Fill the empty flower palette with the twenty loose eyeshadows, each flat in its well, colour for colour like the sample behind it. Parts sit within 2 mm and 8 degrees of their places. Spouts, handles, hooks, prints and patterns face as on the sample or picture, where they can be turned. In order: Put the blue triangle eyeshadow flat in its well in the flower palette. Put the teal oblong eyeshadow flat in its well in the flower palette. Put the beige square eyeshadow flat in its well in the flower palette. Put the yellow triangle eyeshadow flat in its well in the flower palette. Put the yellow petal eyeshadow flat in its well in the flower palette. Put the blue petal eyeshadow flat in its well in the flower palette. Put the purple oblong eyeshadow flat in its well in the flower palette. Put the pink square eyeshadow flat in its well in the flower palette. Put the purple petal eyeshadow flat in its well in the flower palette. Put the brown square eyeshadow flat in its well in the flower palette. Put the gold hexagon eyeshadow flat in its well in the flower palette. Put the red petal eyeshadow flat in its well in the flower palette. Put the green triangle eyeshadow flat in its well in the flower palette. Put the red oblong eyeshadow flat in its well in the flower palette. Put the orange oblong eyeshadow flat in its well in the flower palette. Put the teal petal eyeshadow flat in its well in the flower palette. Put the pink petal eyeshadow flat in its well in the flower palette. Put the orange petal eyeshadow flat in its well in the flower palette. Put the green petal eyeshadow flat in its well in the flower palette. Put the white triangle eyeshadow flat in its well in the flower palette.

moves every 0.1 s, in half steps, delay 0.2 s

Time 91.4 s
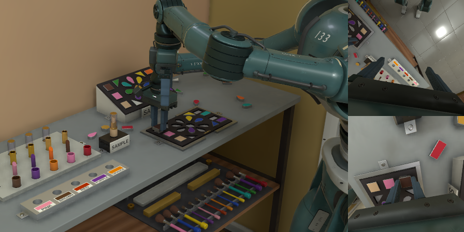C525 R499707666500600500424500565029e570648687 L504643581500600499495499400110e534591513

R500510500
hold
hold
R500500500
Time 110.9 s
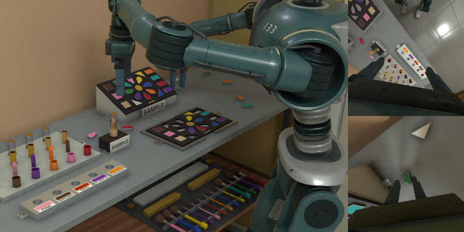C525 R514708753500600500584500554031e579628726 L475643594500600499495499400110e506591526

R500502500500500500497
hold
R500500500500500500497
hold
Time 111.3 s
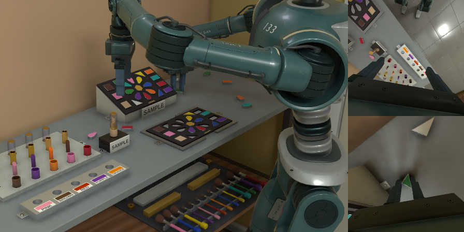C525 R514710753500600500584500554025e579629725 L475643594500600499495499400110e506591526

R500500500500500500497
hold
R500500500500500500497
hold
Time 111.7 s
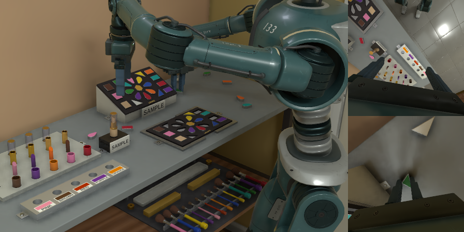C525 R514710753500600500584500554021e579629725 L475643594500600499495499400110e506591526

hold
R500486500
R500470498500502500500
R503460488500506500500
R509458473500512500500
R515460448500516500500
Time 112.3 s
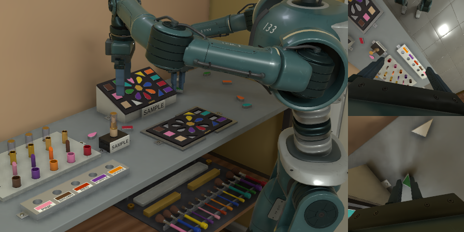C525 R514705752500600500585500552021e580625726 L475643594500600499495499400110e506591526

R522462423500520500500
R523476405498522500500
R519492395498522500500
R510504395498520500500
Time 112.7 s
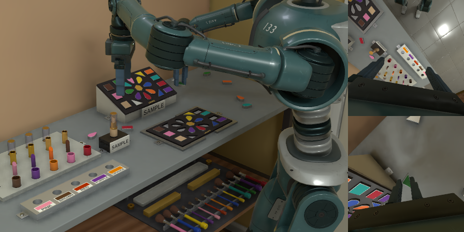C525 R517698740500600501591500542021e586611729 L475643594500600499495499400110e506591526

R507510394498520500500
R496512394498522500500
R490512394498522500500
R479510397500522500500
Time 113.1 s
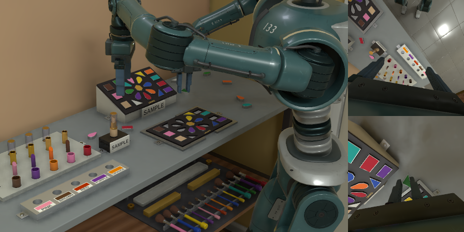C525 R519699715500600500597500526021e586612729 L475643594500600499495499400110e506591526

R475510398500522500500e469582484
R466510400498518500500
R460510405498514500500
R457510409500510500500
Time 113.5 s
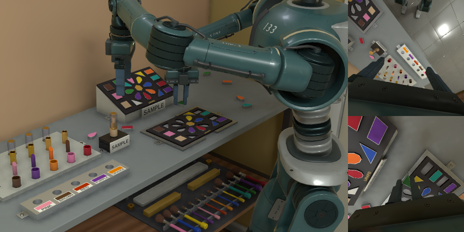C525 R514701697500600500599500513021e579629725 L475643594500600499495499400110e506591526

R457510419500504500500
R466514440
R478516465
R489516485
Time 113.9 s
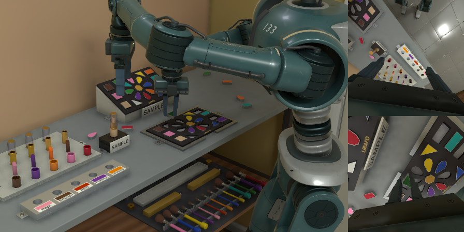C525 R505703678500600500600500508021e568644717 L475643594500600499495499400110e506591526

R497514495
hold
hold
hold
